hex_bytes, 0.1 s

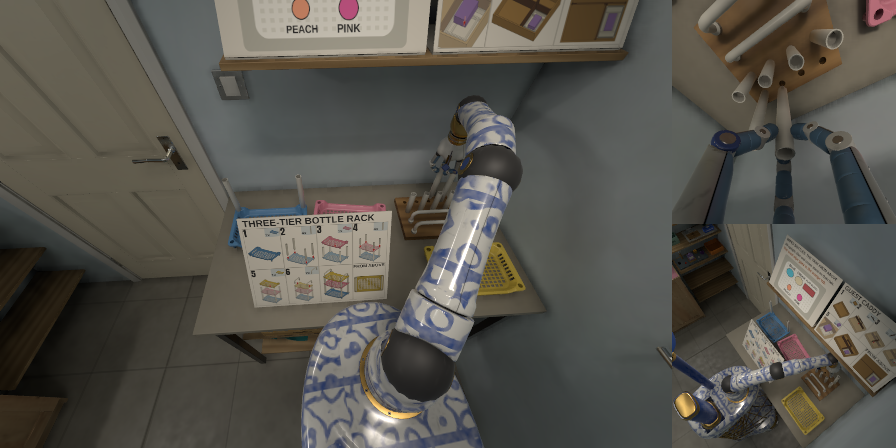R 381 592 692, 8 97 21, -56 -13 82, 15, tips 0 -16 146, 14 9 146, -12 7 146. Base. Camera 788, 0 80 60, 100 0 0

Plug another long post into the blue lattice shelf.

8347E16EE79E76B801FFF80080080080080080080C7F77F6800800800
